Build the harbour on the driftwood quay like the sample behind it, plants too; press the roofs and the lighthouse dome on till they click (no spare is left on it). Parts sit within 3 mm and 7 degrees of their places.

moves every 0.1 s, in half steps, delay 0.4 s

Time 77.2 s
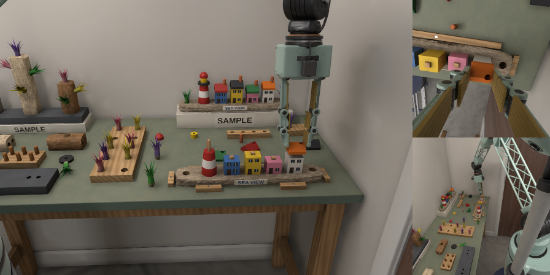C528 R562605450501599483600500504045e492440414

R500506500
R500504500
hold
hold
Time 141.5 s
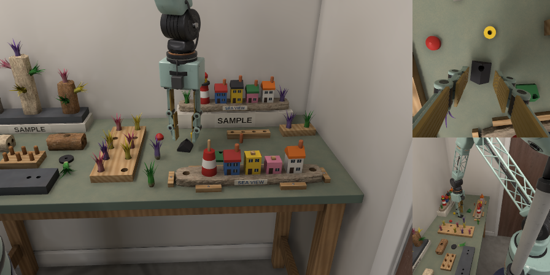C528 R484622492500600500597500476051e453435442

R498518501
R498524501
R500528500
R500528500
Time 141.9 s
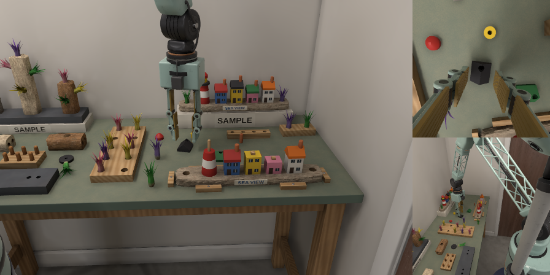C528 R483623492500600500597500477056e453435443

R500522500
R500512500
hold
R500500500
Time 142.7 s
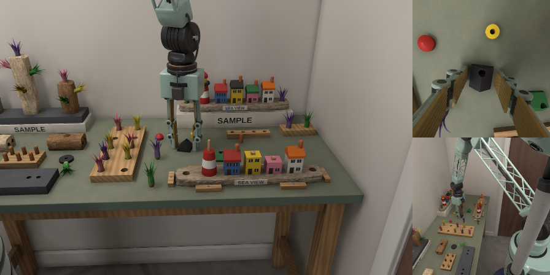C528 R483631492500600500597500478056e456440447

R500500500500500500460
R500500500500500500460
R500500500500500500490
R500500500500500500490
R500500500500500500490
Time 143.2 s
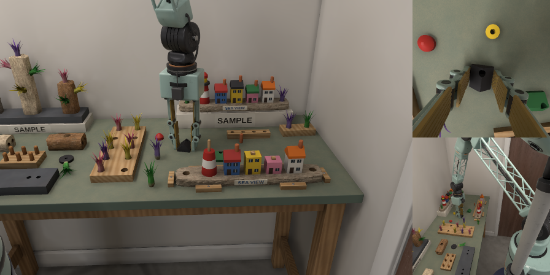C528 R483631492500600500597500478043e456440447

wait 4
R500492500
R502482499
R507464492500504500500
R515448485501512502500
R530430472501524502500
R547418460498534501500
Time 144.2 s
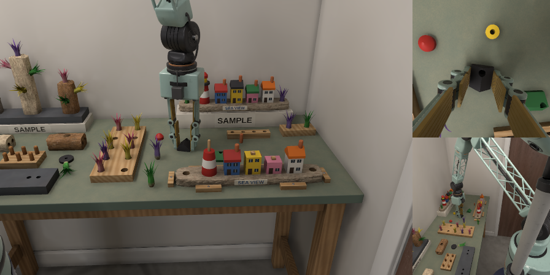C528 R483629492500600500597500478043e455440447

R563414444498546501500
R575418433498556501500
R581430427497560502500
R581444427496560500500
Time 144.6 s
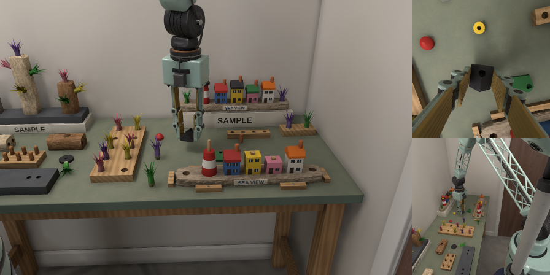C528 R488617488500600501594500465043e455432439

R581464427495560498500
R581480427496562497500
R583494426497562499500
R579504428497558499500
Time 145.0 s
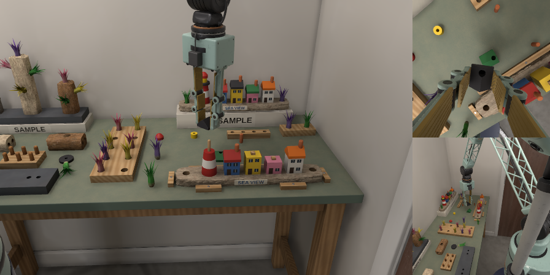C528 R504600473499600502571502430043e459421421

R567518440496550497500
R553530452496540497500
R537540468498528497500
R523546480498516497500
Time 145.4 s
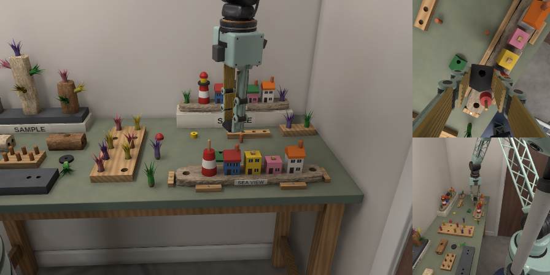C528 R522596458498600501533502406043e467418410

R509536492498508497500
R503524498
R500510500
hold
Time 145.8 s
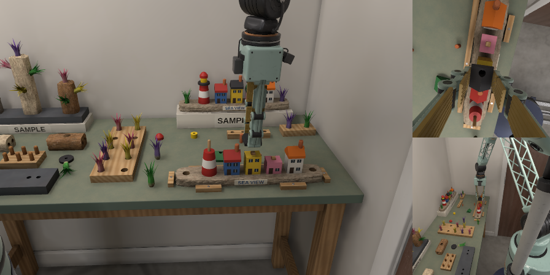C528 R532603448498600501506501400043e477423405

R498500501
hold
hold
hold
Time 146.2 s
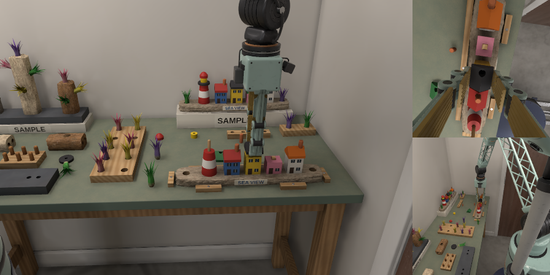C528 R533607448500600500504500400043e479426407

R502502499
R502506499
R502510499
R500512500
R500510500
R500508500
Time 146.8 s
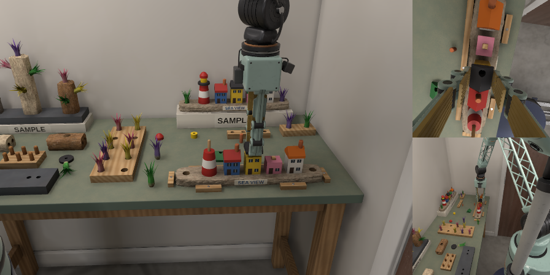C528 R533607448500600500504500400043e479426407

hold
hold
R500506500
R500510500
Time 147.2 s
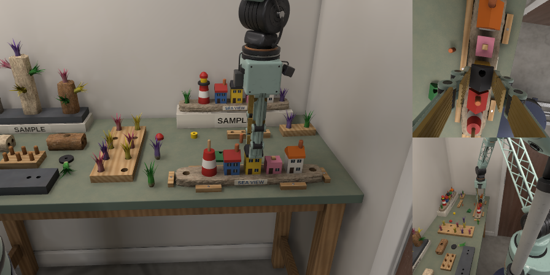C528 R533609448500600500504500400043e481427408

R500516500
R500520500
R500522500
hold
R500522500
R500520500
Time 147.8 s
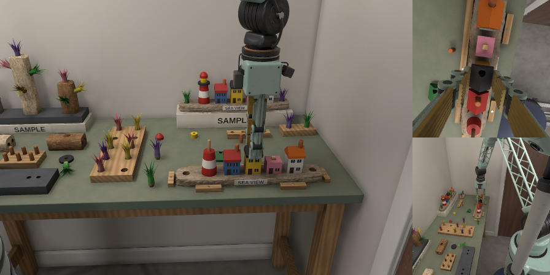C528 R533610448500600500504500400043e481427408

R500514500
R500508500
R500500500
R500494500
R500492500
R500494500
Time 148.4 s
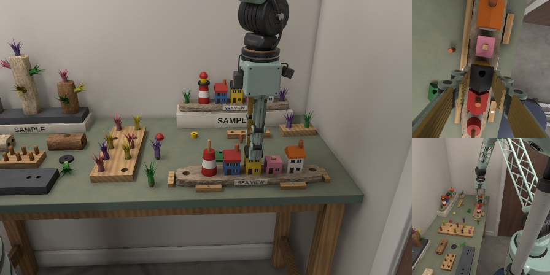C528 R533610448500600500504500400043e481428408

hold
hold
R500502500
R500504500
R500506500
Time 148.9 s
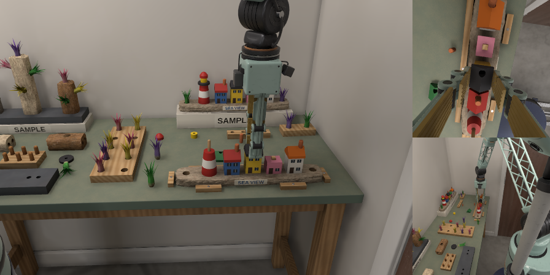C528 R533609448500600500504500400043e480427408

R500506500
hold
hold
R500502500500498500511
hold
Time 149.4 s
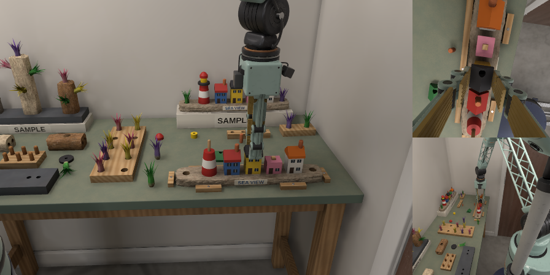C528 R533610448500600500504500400043e481428408

hold
hold
hold
hold
R500490500
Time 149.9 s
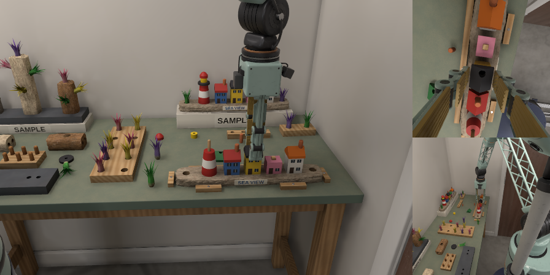C528 R533610448500600500505500400054e481428408

R500480500
R501464502500502500500
R507458508
R517462522499502498500
R529478539499506498500
R545492560500510496500
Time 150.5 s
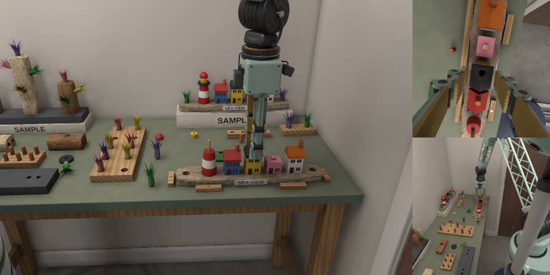C528 R533608448500600500505500400054e480426408

R558498575501510493500
R565502587500512491500
R570502592500514491500
R571502593501512490500
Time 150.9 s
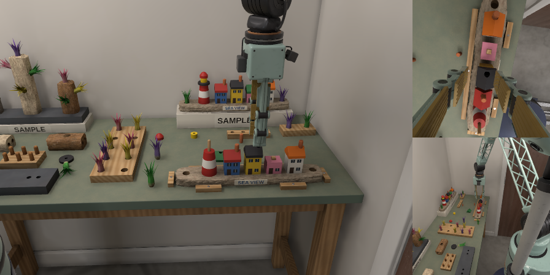C528 R536601452501600500502500400054e477424407

R571502593503512489500
R571502593502514487500
R571502593502514487500
R571502593502512487500
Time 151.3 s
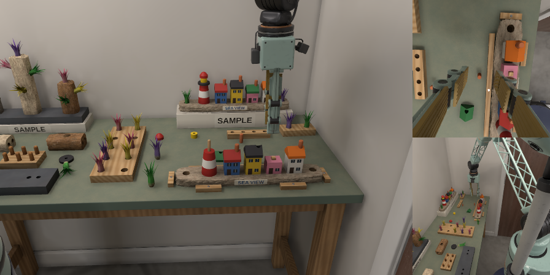C528 R552600473505600498492498400054e483437420

R571502593502512487500
R572504595502512487500
R570508592502512487500
R563518579500510488500
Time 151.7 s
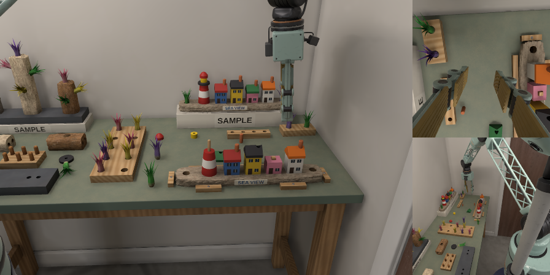C528 R564600490510599496483498401054e486447428

R551528567501508490500
R536532548502506492500
R523524528502504492500
R511512512
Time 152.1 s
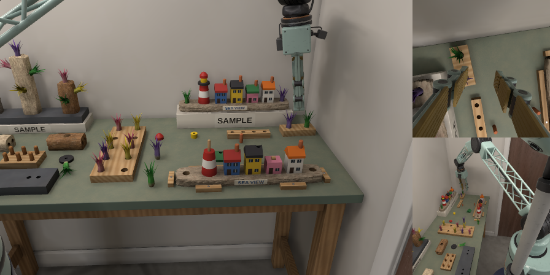C528 R579601510515599494473498404054e491466440

hold
hold
hold
R501504502502498499500
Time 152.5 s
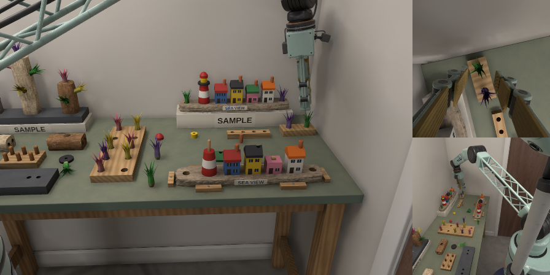C528 R587606521518598492468498405054e495483448

R501510502502496499500
R500518500
R500524500
R500526500
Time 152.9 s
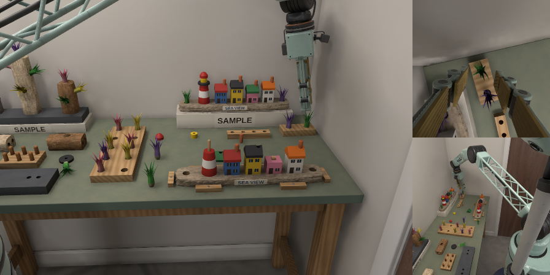C528 R588607522519598493468500405054e495482448

R500526500
R500520500
R501512502
hold
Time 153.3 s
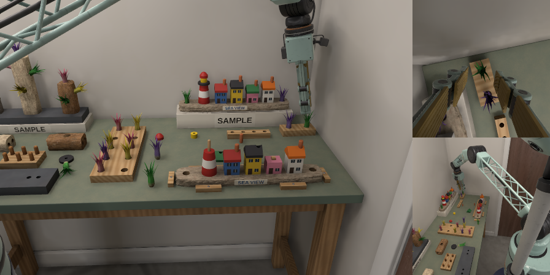C528 R588611522520598494470500405054e495483448

R500500500
hold
hold
R500500500500500500487
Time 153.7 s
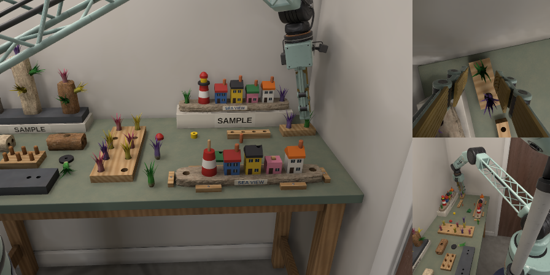C528 R588614522520598494470500405054e496485449

hold
hold
hold
R500500500500500500497
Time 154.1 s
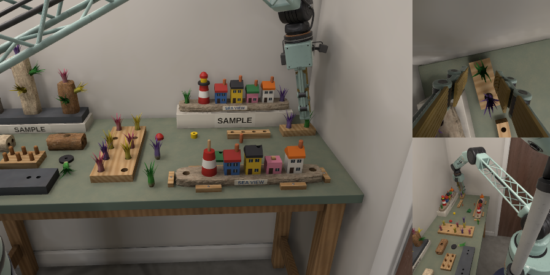C528 R588615522520598494470500405054e495485449

hold
hold
R500500500500500500496
R500500500500500500509
R500500500500500500490
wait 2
R500500500500500500509
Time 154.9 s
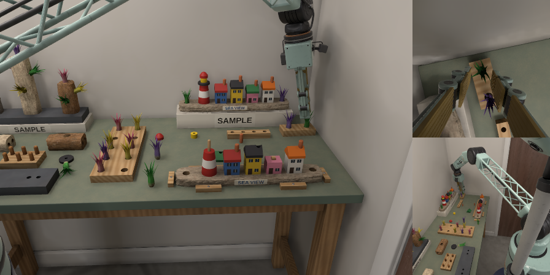C528 R588614522520598494470500405041e495485449

R500500500500500500490
hold
R500500500500500500509
hold
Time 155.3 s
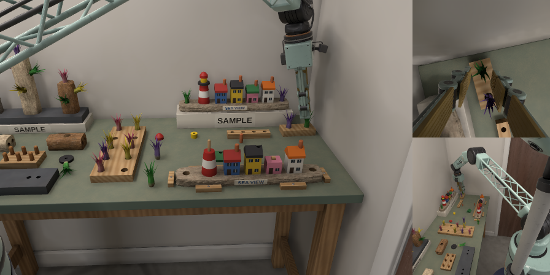C528 R588614522520598494470500405040e495485449

R500500500500500500490
R500496500500500500509
R500486500
R500470500500500500490
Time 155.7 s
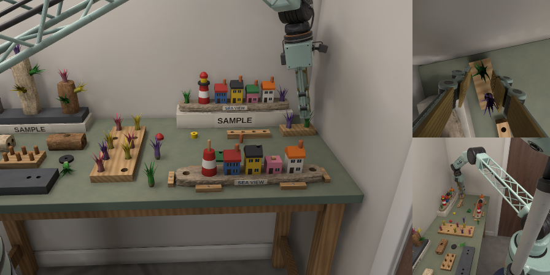C528 R588614522520598494470500405040e495485449

R500452500
R496434497500500500509
R492418493498502501490
R478408485498504501500
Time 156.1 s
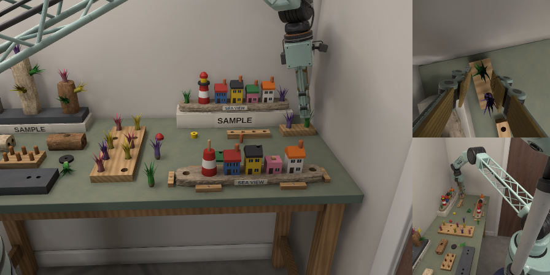C528 R588613522520598494470500405041e495484449

R462410473498510501500
R440418458498514501509
R422432447499518503510
R411452440497522504500
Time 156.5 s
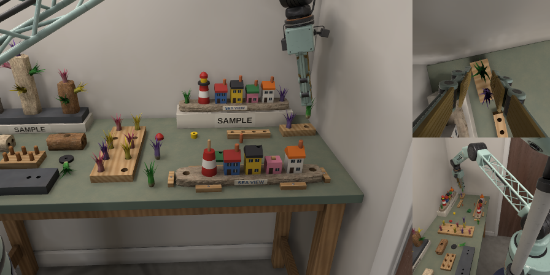C528 R587600521521598494470501405041e493476446

R407472435497524504500
R406488434497522504490
R406496434496522505500
R406500434496524505500
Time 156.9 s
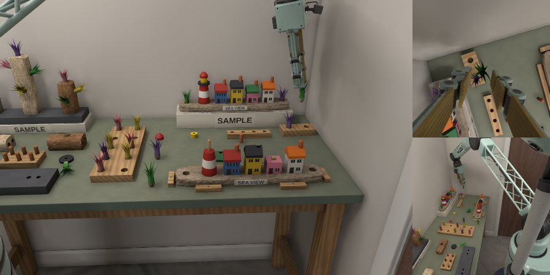C528 R575582513521598494461502408040e483454439

R407502435497524506500
R424500446497520506500
R462500473
hold
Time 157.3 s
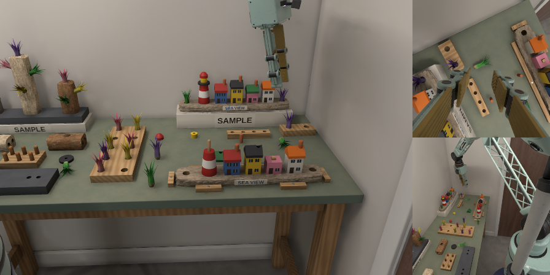C528 R553578497520598491445503417040e468432428

R501504502
hold
hold
R500500500500500500524
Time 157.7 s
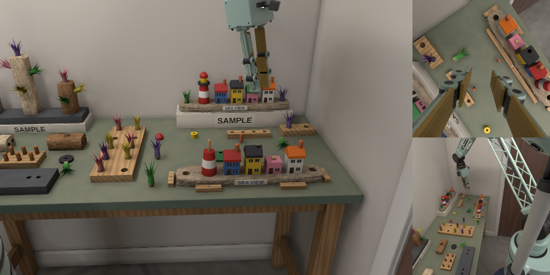C528 R540578488518598489436503423040e463426425

hold
hold
hold
hold
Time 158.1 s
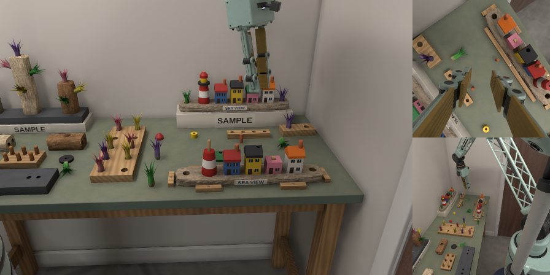C528 R540578488516598487436501423040e464427426

hold
hold
hold
R503500501500494500467
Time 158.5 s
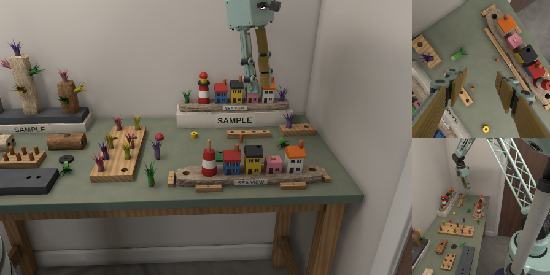C528 R540578488516598487436501423064e464427426

R506500503499484498500
R512500505498470497500
R517500506497456495500
R525500509497440495500
R529500511498430492500
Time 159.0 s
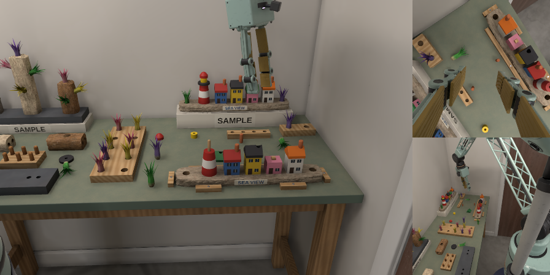C528 R540578488517598488438501421059e464427425

R529504511500426491500
R527508512501426490500
R527520512501432490500
R524530510502438492500
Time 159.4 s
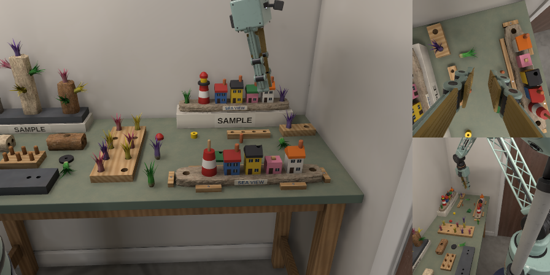C528 R545579490524597493472500404031e463426425

R521536509503446494500
R518536508504454495500
R516536507504460495500
R515538506505462497500
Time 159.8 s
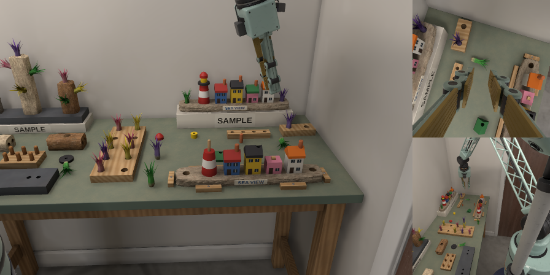C528 R551582492530595507524500403031e464424421

R512536505503464498500
R514534504503468498500
R512530505503472498500
R512528505503472498500
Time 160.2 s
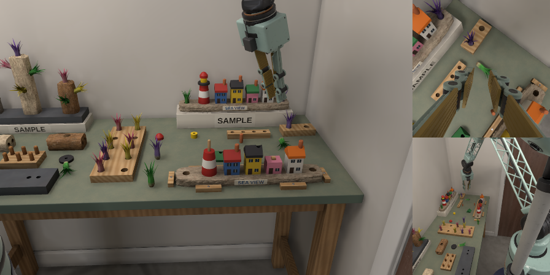C528 R555591494528594520559500419031e472428419

R510530506503472498500
R509530504503472498500
R510530506505472497500
R512528505505470497500
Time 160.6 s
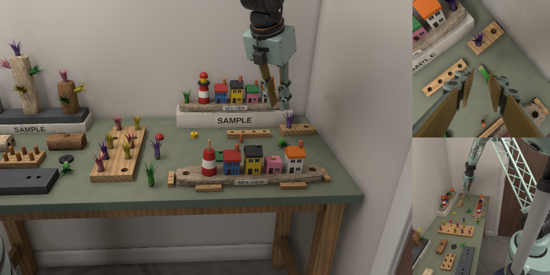C528 R557597495525593527573500432031e476431419

R512530505503470498500
R510528506504470500500
R510530506504470500500
R515538506506466499500
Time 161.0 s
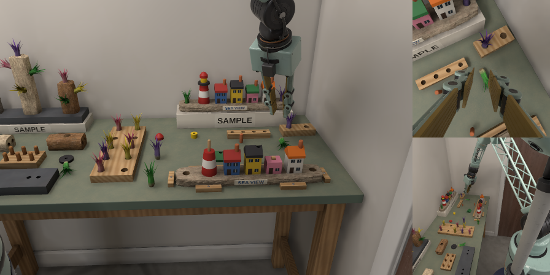C528 R560604496519592534587500452031e484437418

R516544507506458499500
R515540506506462499500
R512528505504474500500
R504510503504486500500
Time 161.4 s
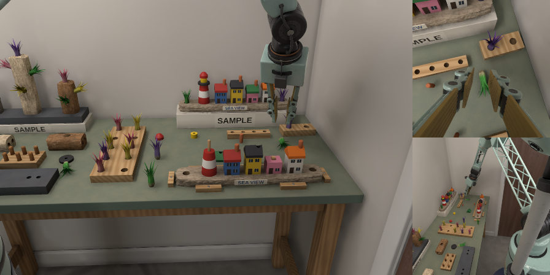C528 R562610497512591539595500470031e490442418

R502506499
hold
hold
R502500499499502498500
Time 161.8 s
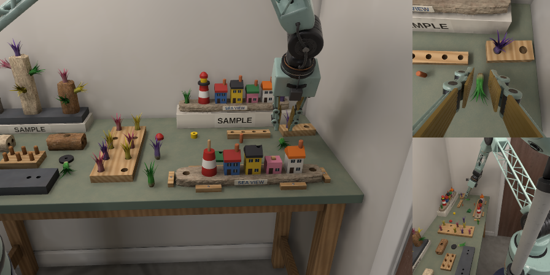C528 R565617499503590544600500493031e499451417

R501500497500502496500
R501506497
R501514497499502498500
R502526499
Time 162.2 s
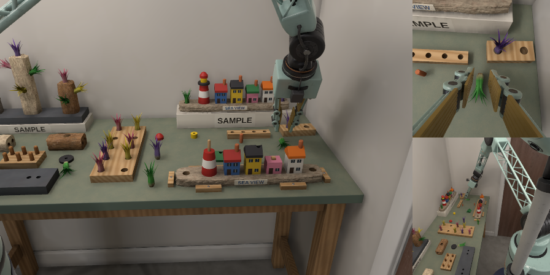C528 R565618498503590544600500494031e500452417

R498534501
R500538500
R500538500
R500528500
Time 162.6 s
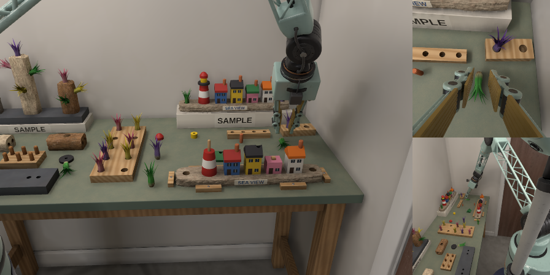C528 R565620498505590544600498493031e500452417

R500518500
hold
hold
hold
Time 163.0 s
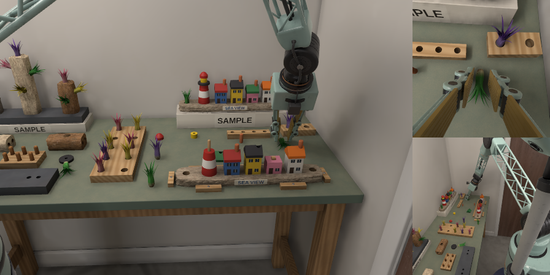C528 R565628498505590544600498493031e503457419

R498500501498498501500
R499502503497494502500
R499502503497492502500
R499502503497494502500
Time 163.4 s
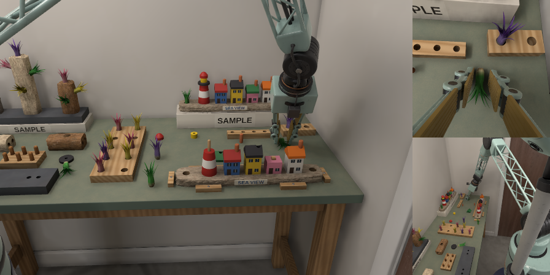C528 R565629498505590544600498493031e503459420

hold
hold
hold
R500500500500500500485
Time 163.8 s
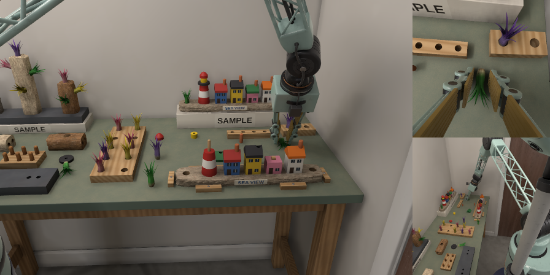C528 R565629498502591542600499497031e504460420

hold
hold
hold
hold
R500500500500500500497
